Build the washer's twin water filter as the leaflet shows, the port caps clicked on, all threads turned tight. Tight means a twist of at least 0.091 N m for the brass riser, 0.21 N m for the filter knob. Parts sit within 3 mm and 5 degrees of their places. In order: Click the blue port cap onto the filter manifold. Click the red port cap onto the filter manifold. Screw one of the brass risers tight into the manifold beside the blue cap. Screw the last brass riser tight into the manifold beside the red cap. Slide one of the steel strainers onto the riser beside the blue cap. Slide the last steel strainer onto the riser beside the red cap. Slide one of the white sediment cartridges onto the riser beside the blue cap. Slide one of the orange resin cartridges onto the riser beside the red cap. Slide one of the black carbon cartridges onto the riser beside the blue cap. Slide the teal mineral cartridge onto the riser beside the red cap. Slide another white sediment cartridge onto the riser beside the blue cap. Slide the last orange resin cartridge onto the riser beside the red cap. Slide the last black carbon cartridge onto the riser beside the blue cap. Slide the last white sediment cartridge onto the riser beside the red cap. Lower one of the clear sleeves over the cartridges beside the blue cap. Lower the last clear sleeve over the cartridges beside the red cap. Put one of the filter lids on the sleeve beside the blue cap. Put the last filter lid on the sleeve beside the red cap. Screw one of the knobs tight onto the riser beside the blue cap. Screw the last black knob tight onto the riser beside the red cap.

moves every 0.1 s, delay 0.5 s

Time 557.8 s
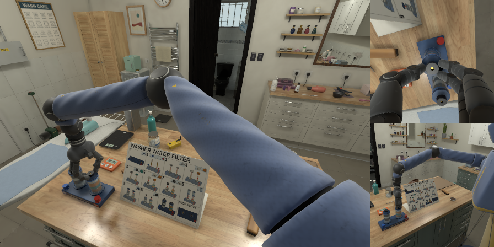C530 R383650391500600500439500421029t500473676i515525677m485524677e485535363

R499498498501488500500
R499498498501480500500t500504500i500497501m500497501
R500498499500477500500t500506500
R500498499500478500500i500495500m500495500
R500499499500487500500t500501500i500494500m500494500
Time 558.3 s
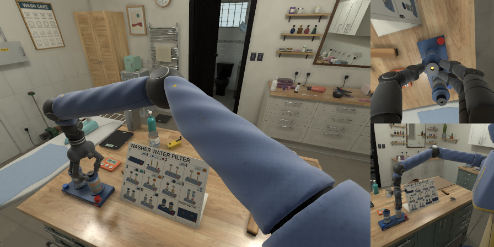C530 R383650391500600500441500419034t500470677i515527678m485527678e485535363

R500499498500496500500i500494500m500494500
R499499498i500495500m500494500
R500500499i500499500m500494500
R500500499m500494499
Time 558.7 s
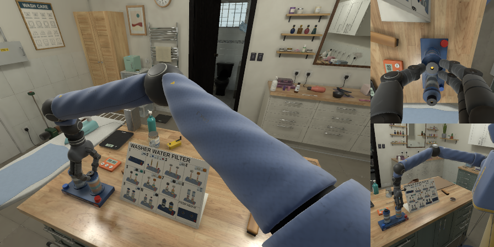C530 R383650391500600500470500405028t500474677i515525678m485524678e484532362

Rt500502499i500498499m500499499
Rt500512496i500490497m500493497
Rt500521492i500483494m500486494
R500499499501504500500t500527489i500478492m500481492
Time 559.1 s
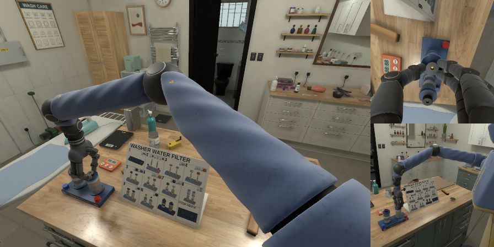C530 R383650391500600500473500404023t500473677i515521679m485518679e484531362

R500499498500509500500
R500499498500514500500
R501499499500518500500i500479492
R501499499500519500500e500508501
R500499499500519500500
R499499499500516500500
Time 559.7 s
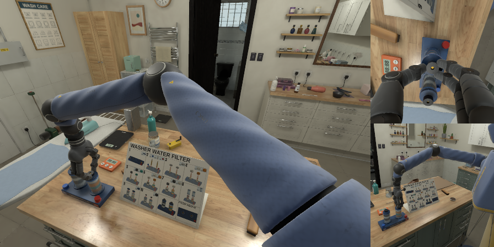C530 R383650391500600500469500405018t500476676i515519678m485514677e484532362

R499499499500513500500i500483492m500482492e496502498
hold
hold
R499499499500502500500
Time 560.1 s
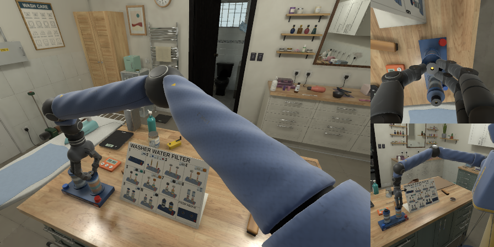C530 R383650391500600500446500416017t500476676i515517678m485515677e484535363

hold
Rt500519493i500487495m500485495
Rt500507498i500496499m500495499
Rt500499500i500501500m500501500
